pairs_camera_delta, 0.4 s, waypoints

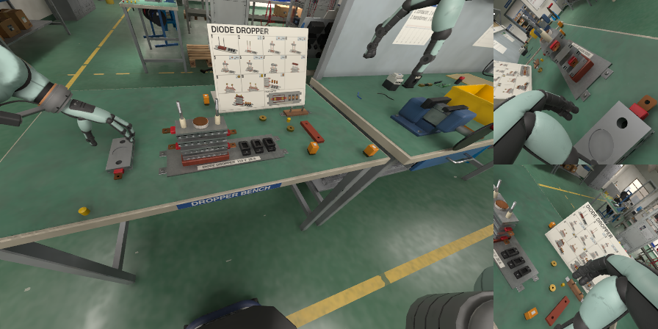R 253 -181 283, -9 65 76, -48 -69 54, 72, tips 13 -3 104, 20 82 105, 5 82 105. L -370 -68 453, -9 65 76, -94 20 -28, 76, tips 13 5 104, 20 -84 106, 5 -83 105. Base. Camera 396, 9 -65 -76

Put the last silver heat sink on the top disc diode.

R: position x=+0 y=+0 z=+0 thumb thumb_x=+0 thumb_y=+0 thumb_z=+0 index index_x=+0 index_y=+0 index_z=+0 | L: position x=-3 y=+32 z=+36 rotation rx=+0.0 ry=-0.1 rz=-0.1 grip=+1 thumb thumb_x=+0 thumb_y=+0 thumb_z=+0 index index_x=+0 index_y=+1 index_z=+0 middle middle_x=+0 middle_y=-1 middle_z=+0 | base forward=+0 left=+0 turn_left=+0.0
